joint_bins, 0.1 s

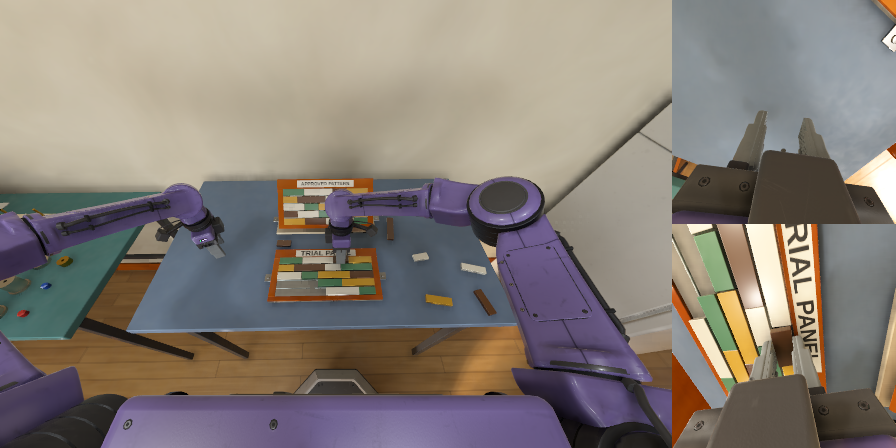R joints 98 9 57 78 -43 -77 -10, 489 -14 37, -15 0 -99, 99 2 -15, 22. L joints 118 60 40 99 -58 -75 -17, 499 364 74, 0 0 -100, -92 -38 0, 40. Torso joints 816. Base. Head 0 52. Camera 126 0 665, 62 0 -78, 0 -100 0

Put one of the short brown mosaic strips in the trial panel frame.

127 127 128 126 128 128 127 38 128 128 128 128 128 128 128 108 128 128 128 128 128 128
